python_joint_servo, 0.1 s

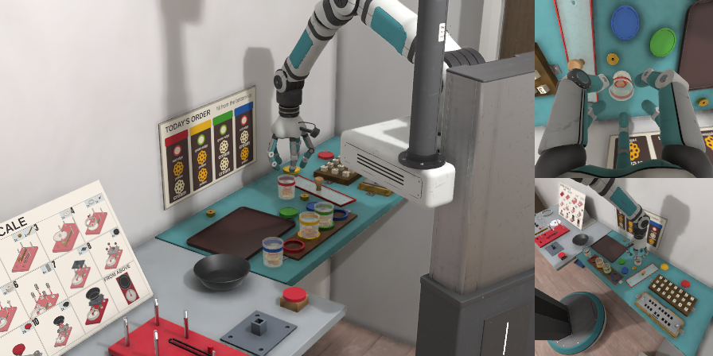R joints 0 62 77 0 41 -51, 685 1 116, -1 0 -100, 63 78 0, 61, tips 0 -38 147, 37 -12 146, 23 31 147, -23 31 146, -37 -12 147. Torso joints 835. Base. Camera -1065 1154 971, 78 -48 -40, -53 -85 -1
arm.servo_j([0.000, 1.089, 1.344, 0.002, 0.712, -0.893])
arm.gripper.move(0.061)
arm.move_thumb(0.000, -0.038, 0.147)
arm.move_index(0.037, -0.012, 0.146)
arm.move_middle(0.023, 0.031, 0.147)
arm.move_ring(-0.023, 0.031, 0.146)
arm.move_little(-0.037, -0.012, 0.147)
torso.move(0.835)
base.move(0.000, 0.000, 0.000)

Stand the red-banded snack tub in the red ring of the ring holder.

arm.servo_j([0.002, 1.118, 1.280, 0.001, 0.740, -0.894])
arm.move_thumb(0.000, -0.038, 0.146)
arm.move_index(0.036, -0.012, 0.146)
arm.move_middle(0.022, 0.031, 0.146)
